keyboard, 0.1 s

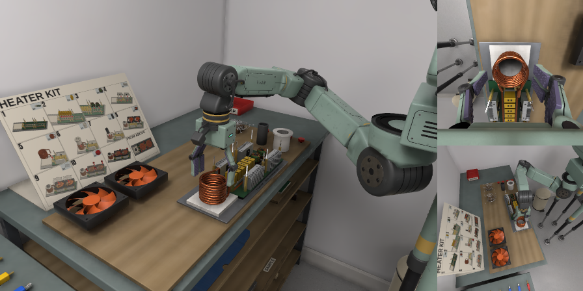R 4 412 705, 0 100 0, -84 -1 54, 86. Base. Camera 514, 2 42 91, 100 -4 0

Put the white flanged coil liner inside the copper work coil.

> d4 r10 w6
